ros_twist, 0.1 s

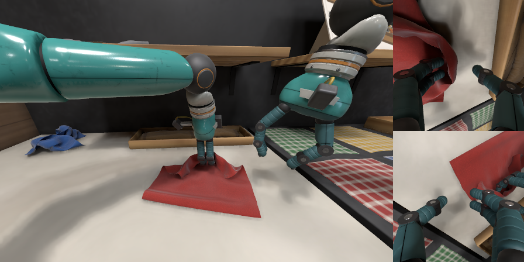R 410 -190 109, 7 24 -97, 60 77 23, 37, tips 0 -28 145, 12 27 146, -12 27 146. L 547 -78 37, 31 -19 -93, 91 -24 35, 47, tips 0 32 146, 12 -32 146, -12 -31 146. Base. Head -5 22. Camera 201 -8 250, 92 -8 -38, -9 -100 0

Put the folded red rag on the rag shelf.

right_twist: {linear: {x: 0.000, y: 0.000, z: 0.000}, angular: {x: 0.00, y: 0.00, z: 0.00}}
right_gripper: {position: 0.037}
right_thumb: {thumb_x: 0.000, thumb_y: 0.000, thumb_z: 0.000}
right_index: {index_x: 0.000, index_y: 0.000, index_z: 0.000}
right_middle: {middle_x: 0.000, middle_y: 0.000, middle_z: 0.000}
left_twist: {linear: {x: 0.015, y: -0.009, z: 0.012}, angular: {x: 0.00, y: 0.00, z: 0.00}}
left_gripper: {position: 0.048}
left_thumb: {thumb_x: 0.000, thumb_y: 0.000, thumb_z: 0.000}
left_index: {index_x: 0.000, index_y: 0.000, index_z: 0.000}
left_middle: {middle_x: 0.000, middle_y: 0.000, middle_z: 0.000}
cmd_vel: {linear: {x: 0.000, y: 0.000}, angular: {z: 0.00}}
head: {pan: 0.00, tilt: 0.00}
